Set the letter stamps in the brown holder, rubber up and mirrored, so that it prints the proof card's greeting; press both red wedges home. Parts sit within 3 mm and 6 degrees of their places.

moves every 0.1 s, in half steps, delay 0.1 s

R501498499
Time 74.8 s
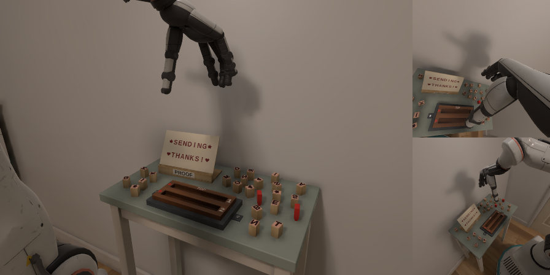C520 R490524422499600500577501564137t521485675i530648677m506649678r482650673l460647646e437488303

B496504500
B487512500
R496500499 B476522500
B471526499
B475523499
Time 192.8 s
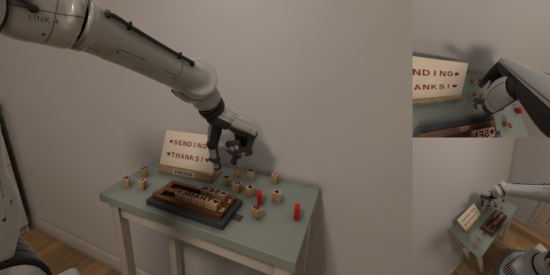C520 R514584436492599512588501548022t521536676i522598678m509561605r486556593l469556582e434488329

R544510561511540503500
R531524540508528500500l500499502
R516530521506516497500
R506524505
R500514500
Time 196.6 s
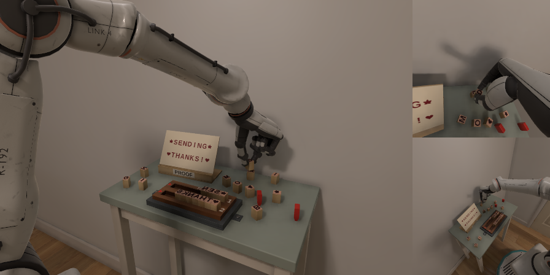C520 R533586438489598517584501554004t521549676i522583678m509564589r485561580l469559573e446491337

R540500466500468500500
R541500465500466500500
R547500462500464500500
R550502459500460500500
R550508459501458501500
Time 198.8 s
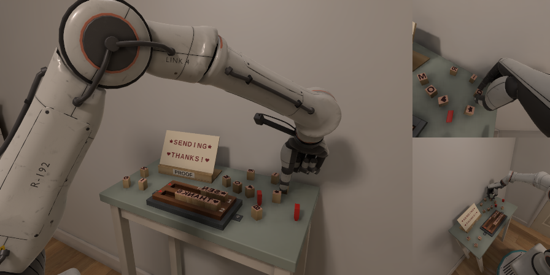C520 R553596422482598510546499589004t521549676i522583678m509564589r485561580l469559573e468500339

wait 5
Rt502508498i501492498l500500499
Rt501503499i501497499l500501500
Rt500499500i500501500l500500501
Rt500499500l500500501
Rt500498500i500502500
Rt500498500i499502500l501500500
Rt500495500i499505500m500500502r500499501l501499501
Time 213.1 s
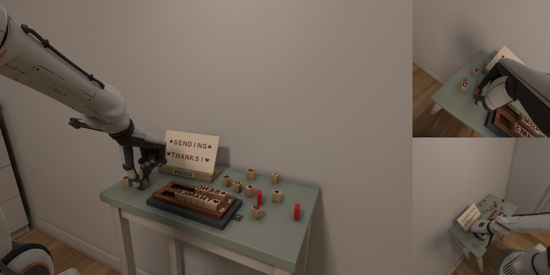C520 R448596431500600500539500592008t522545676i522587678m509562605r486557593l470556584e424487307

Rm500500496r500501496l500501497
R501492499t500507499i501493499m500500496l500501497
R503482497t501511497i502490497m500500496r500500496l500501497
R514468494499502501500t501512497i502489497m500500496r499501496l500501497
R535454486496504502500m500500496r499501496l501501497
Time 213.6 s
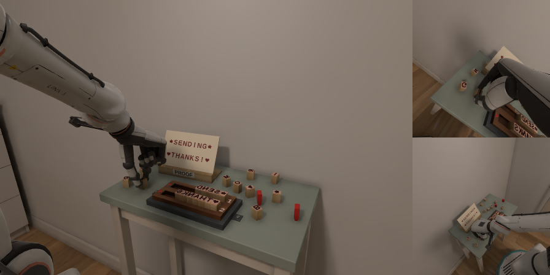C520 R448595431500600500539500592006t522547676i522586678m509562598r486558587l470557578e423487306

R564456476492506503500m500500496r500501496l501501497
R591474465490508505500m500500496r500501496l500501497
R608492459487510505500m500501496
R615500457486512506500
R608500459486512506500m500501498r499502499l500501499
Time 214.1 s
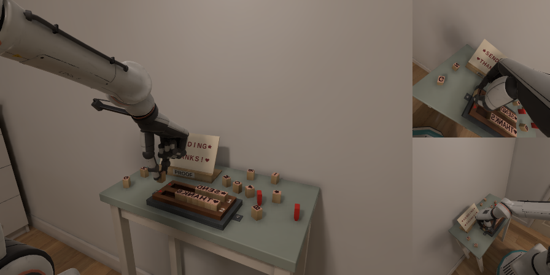C520 R470587423495600492545510589006t522547676i523586678m509563590r486559581l469559573e421487309

R588500465489510503500
R563502474492506500500
R532508486
R511510494497502497500
R503504497
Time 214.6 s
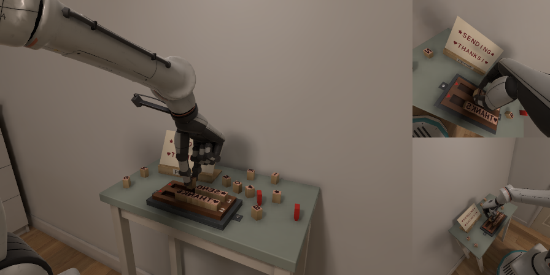C520 R487587416490598486549517585006t522547676i523586678m509564589r485561580l469560573e423487315

hold
hold
hold
hold
R501500499
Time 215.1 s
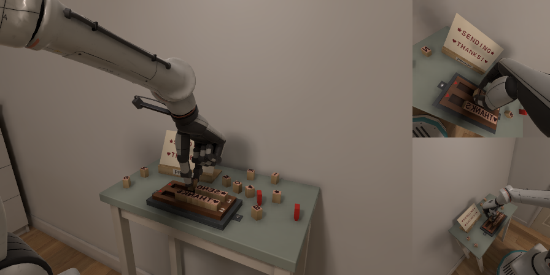C520 R487588416491598485550517585006t522547676i523586678m509564589r485561580l469560573e424486315

R503504497501502499500
R504508496501502496500
R503508497
R503506500503502497500
R500506497510502495500
R497506492515500493500
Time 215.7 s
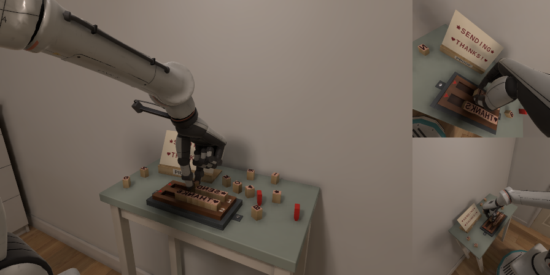C520 R488590416494599487552514584006t522547676i523585678m509564589r485561580l469560573e423487314

R495504487519500488500
R495502487519500488500
R498500490513500493500
R500502494
hold
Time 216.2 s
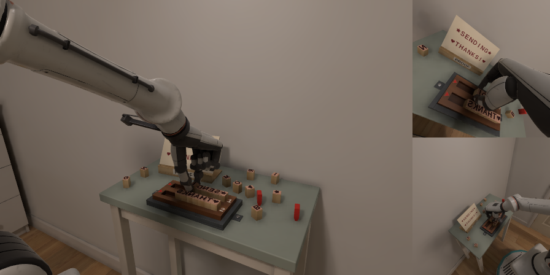C520 R488591414502600501553498585006t522547676i523586678m509564589r485561580l469560573e417488306

hold
hold
Rt501507498i501493498
R500500500t500502500i500498500
Rt500499500i500501500
R501498499t500499500i500501500
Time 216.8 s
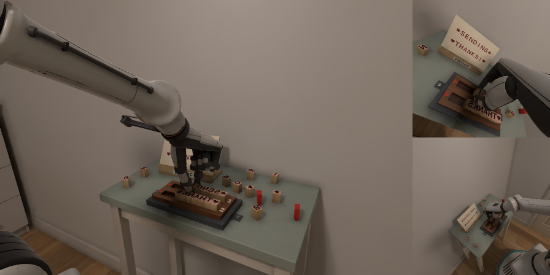C520 R488592414502600501553498585007t521547676i523586678m509564589r485561580l469560573e417488307

R503496500t500498500i500502500
R501494501t500497500i500502500
R501486501t500494500i499505500m500500503r500499502l500499502
R500476500t500498500i499501500r500498506l501497507
R500460500500498500500t500495500i499505500m500498510r500498505l501498504
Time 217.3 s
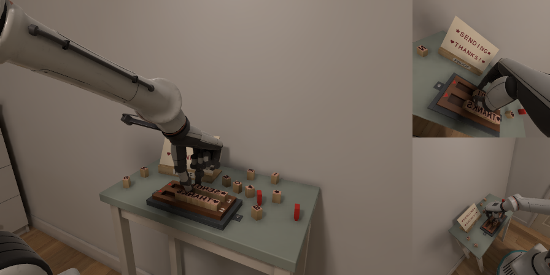C520 R488590415502600501553498585013t521543677i522590679m509564590r485560580l468559573e417488306

R493450504500492500500t500495500i499505499m499499506r500498509l502497505
R481462518500480500500t500495500m500497507l501498504
R465484531499464501500m500498505r500499506l501498504
R453498541499452501500i500501500m500499505r500500503
R442500550499442501500r500500502l501500502
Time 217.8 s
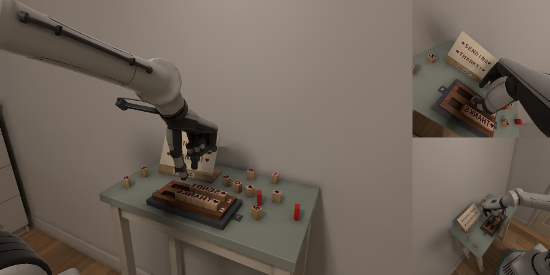C520 R484581419502600501539499592021t521536677i521596678m509560601r486557592l469555582e417488306

R436502556500436503500m499501502
R434502558500434503500m499501502l500501502
R434500558500434503500m500501502
R432500560499432504500m500501502
R432502560499430504500m500501501
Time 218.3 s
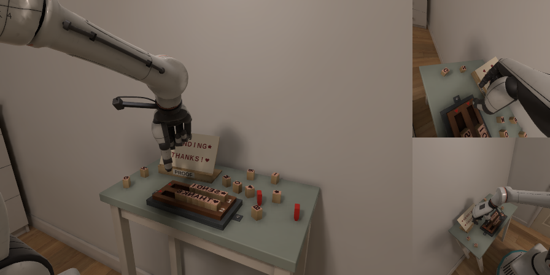C520 R466581434502600500480500598022t521536677i522597678m509561604r486557594l469555584e426486318

R432502560500432506500
R436506556502436504500
R441514551500442503500
R456528535500458503500
R475542520500474503500
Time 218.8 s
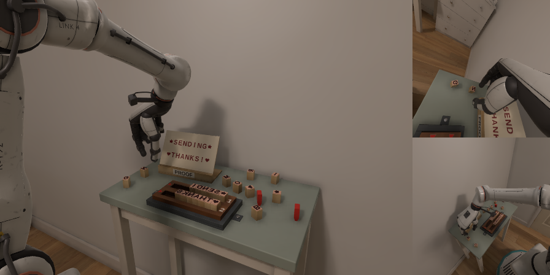C520 R448582449501600500427501568022t521536677i522597678m509561605r486557594l469555585e435490340

R490538507500488503500
R497524500
R500510497
R500502497
hold
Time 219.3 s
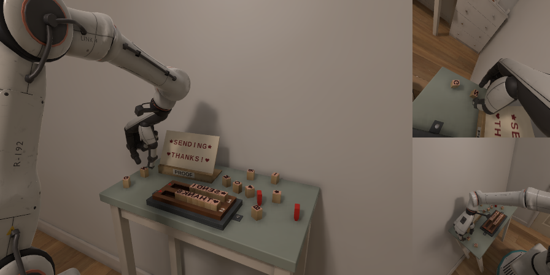C520 R445590452500600499419501558022t521536677i522597678m509561605r486557594l469555585e438492347

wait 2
R499498499t500501500i500501500
R496500499t500504499i500497499m500500498r500500498l501500498
R494504500500498500500t500503500i499497500m500501500r500500501l501500500
R496506499i500499500r500500499l501500500
R499508499t500502500i500499500m500500498r500501497l500501498
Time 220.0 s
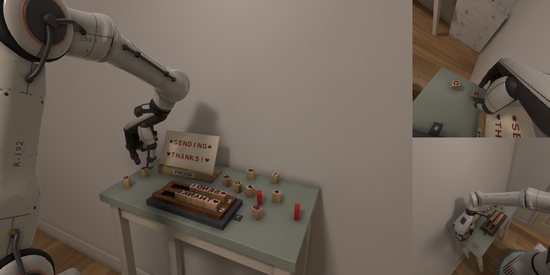C520 R444591453500600499419500558019t521539676i522596677m509562604r486557593l470555584e438492347

R500508497t500499500i500498500m500500501r500500501l500500501
R500508497t500502500i500497500m499500500r500500501l501500500
R500508497t500499500i500501500m500500502r500500502l500499502
R500508497t500504500i500496500
R500508497t500509500i500490500
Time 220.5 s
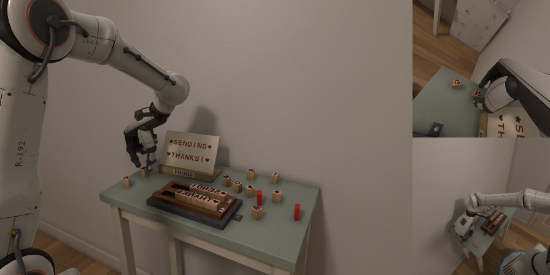C520 R444593453500600499418500558017t521540676i522594678m509562604r486557593l470556584e438493348

R500508497t500511500l501500500
R500508497t500501500i500499500
R500506497t500502499i500498499m500500497r500500497l501501498
R501504499m500500496r500500496l501500496
Rt500504499i500496499m500500495r500500496
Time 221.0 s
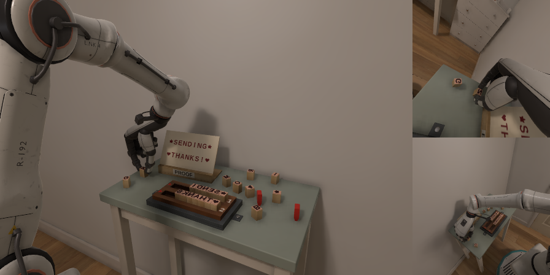C520 R444596453500600499418500558007t521547676i522587678m509562604r486557592l470556583e439493349

Rm500500496r500501496l500501497
Rm500500496l500501498
R500494497t501506499i501495499r500501497l500501498
R500484497t501510498i501491498m500500496r500501496l500501497
R504470493500506500500t501511497i501490497m500500496l501501497
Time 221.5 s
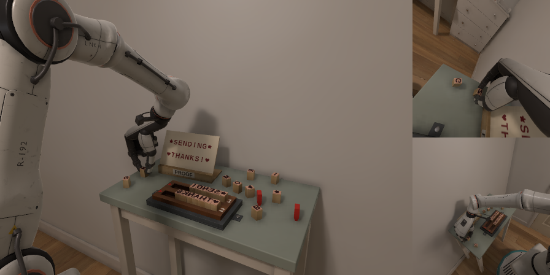C520 R444596453500600499418500558006t521547676i522587678m509562598r486558587l470557579e439493349

R514456485500516500500t501511497m500500496r500501496l501501497
R528456474500530497500i502489497m500500496r499501496l500501497
R543470461497546494500m500500496l500501497
R551486449494558495500m500501497r499501497
R557496446493562496500
